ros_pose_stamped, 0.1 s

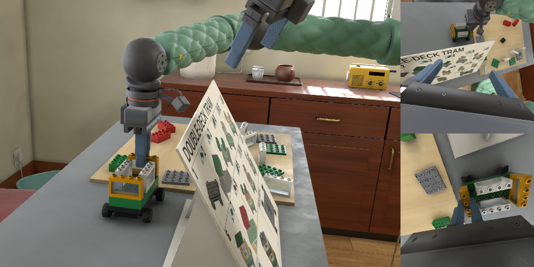R 948 101 86, 0 0 -100, 34 94 0, 14. L 789 306 349, 26 -43 -87, -67 -73 16, 110. Base. Camera 997 1032 440, -17 -94 -30, -99 16 5
right_pose: {position: {x: 0.9479, y: 0.1006, z: 0.0856}, orientation: {x: 0.171, y: 0.985, z: 0.001, w: 0.001}}
right_gripper: {position: 0.0145}
left_pose: {position: {x: 0.7889, y: 0.3056, z: 0.3486}, orientation: {x: 0.908, y: -0.331, z: 0.201, w: 0.161}}
left_gripper: {position: 0.1100}
base: {forward: 0.0000, left: 0.0000, turn_left: 0.000}

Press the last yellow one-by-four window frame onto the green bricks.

right_pose: {position: {x: 0.9483, y: 0.1003, z: 0.0764}, orientation: {x: 0.171, y: 0.985, z: 0.001, w: 0.001}}
right_gripper: {position: 0.0005}
left_pose: {position: {x: 0.7887, y: 0.3055, z: 0.3489}, orientation: {x: 0.908, y: -0.331, z: 0.200, w: 0.161}}
